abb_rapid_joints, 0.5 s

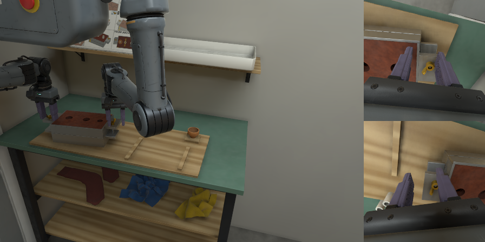R joints -10 12 -44 112 6 -96 14, 265 -44 122, 1 0 -100, -42 91 -1, 43. L joints -37 4 -6 127 10 -89 -1, 219 232 122, 0 -1 -100, -3 100 -1, 44. Torso joints 772. Base. Camera -598 -504 651, 86 19 -47, 24 -97 5
T_ROB_R: MoveAbsJ [-10.2,11.7,-44.1,112.0,6.0,-96.4,14.4], vmax, fine, tool0;
T_ROB_R: g_MoveTo 43.5;
T_ROB_L: MoveAbsJ [-37.1,3.6,-5.8,126.7,10.1,-89.5,-1.3], vmax, fine, tool0;
T_ROB_L: g_MoveTo 43.5;
Set_torso [771.8];
Set_base [0.0,0.0,0.0];

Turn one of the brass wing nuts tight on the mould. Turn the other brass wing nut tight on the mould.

T_ROB_R: MoveAbsJ [-5.1,5.9,-43.0,105.2,3.9,-97.2,10.8], vmax, fine, tool0;
T_ROB_R: g_MoveTo 43.6;
T_ROB_L: MoveAbsJ [-29.2,2.5,-4.1,122.0,11.0,-92.8,-0.1], vmax, fine, tool0;
Set_base [0.1,-0.1,0.0];
